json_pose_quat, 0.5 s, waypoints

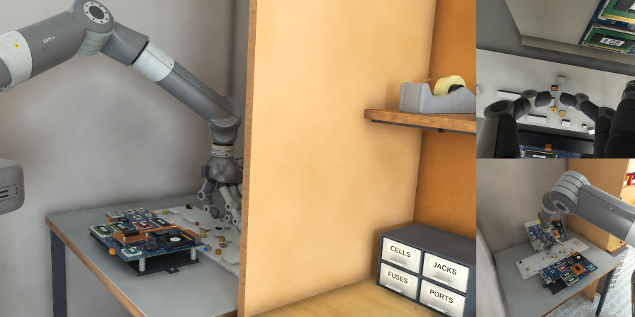R 670 -222 38, 1 3 -100, -40 -92 -3, 13, tips 0 -19 158, 30 125 157, 0 17 160, -30 125 157. Base. Camera -464 -777 437, 90 40 -18, 41 -91 4
{"arm": {"position": [0.670, -0.222, 0.038], "rotation": [0.013, -0.979, 0.202, 0.000], "gripper": 0.013, "thumb": [0.000, -0.019, 0.158], "index": [0.030, 0.125, 0.157], "middle": [0.000, 0.017, 0.160], "ring": [-0.030, 0.125, 0.157]}, "base": [0.000, 0.000, 0.000]}

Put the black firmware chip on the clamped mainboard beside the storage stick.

{"arm": {"position": [0.672, -0.221, 0.011], "rotation": [0.014, -0.979, 0.202, -0.001], "thumb": [0.000, -0.019, 0.157]}}
